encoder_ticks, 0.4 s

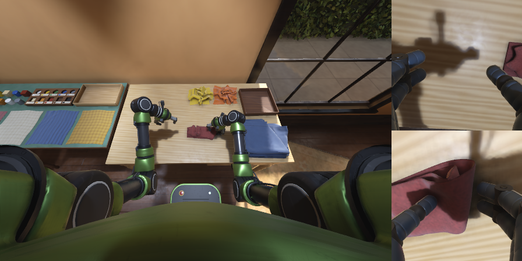R joints -1 3 99 43 -84 111, 513 -130 825, 5 9 -99, -32 -94 -10, 46, tips 0 -32 145, 12 31 146, -12 31 146. L joints 4 7 113 43 -106 99, 523 177 931, 20 0 -98, -1 -100 0, 71, tips 0 44 146, 12 -44 147, -12 -44 147. Torso joints 638. Base. Head 0 62. Camera 98 0 1625, 47 0 -88, 0 -100 0
2042,2079,3177,2533,1087,3314,46,0,-32,145,12,31,146,-12,31,146,2092,2124,3339,2534,839,3176,71,0,44,146,12,-44,147,-12,-44,147,638,0,0,2048,2047,2753

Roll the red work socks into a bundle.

2041,2079,3167,2533,1097,3306,48,0,-32,146,12,31,146,-12,31,146,2092,2124,3338,2534,839,3176,72,0,45,146,12,-44,147,-12,-44,147,638,0,0,2048,2047,2753
